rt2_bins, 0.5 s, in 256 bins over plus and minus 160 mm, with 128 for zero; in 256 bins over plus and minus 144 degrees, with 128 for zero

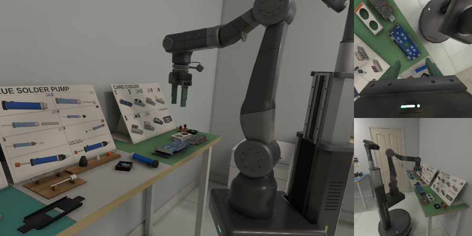R 302 -278 226, -1 0 -100, -42 91 0, 68. Base. Camera 382 706 360, -8 -98 -20, -100 6 8

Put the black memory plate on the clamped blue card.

0 182 204 104 128 128 134 98 128 128 128
